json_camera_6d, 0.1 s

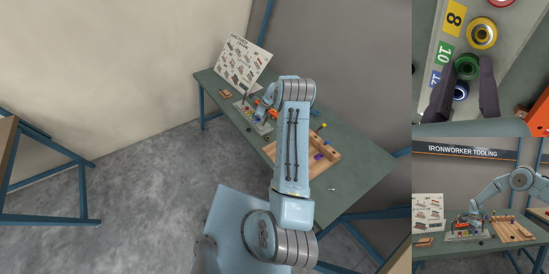R 323 -154 889, -23 43 87, 45 -75 49, 27. Camera 699, 0 -54 -84
{"arm": {"position": [0.323, -0.154, 0.889], "rotation": [-0.866, -0.500, 0.022, 0.447, -0.751, 0.487], "gripper": 0.027}}

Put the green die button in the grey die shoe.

{"arm": {"position": [0.321, -0.154, 0.890], "rotation": [-0.909, -0.415, -0.029, 0.344, -0.789, 0.510], "gripper": 0.001}}
